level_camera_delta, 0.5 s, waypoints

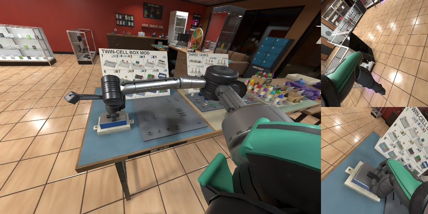R -177 340 360, -3 100 2, -35 -3 93, 4, tips 17 33 106, 18 60 108, 7 45 63, -10 42 56, -22 42 51. L -540 92 -6, 0 100 0, 95 0 -31, 96, tips 15 12 123, 21 -106 124, 4 -106 125, -13 -107 122, -28 -104 102. Base. Head -40 30. Camera 390, 6 59 80, 100 -10 0

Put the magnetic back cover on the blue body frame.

R500501500500500500510t500493501i499506500m500500500r500500500l501500500 L500500501 B500500500
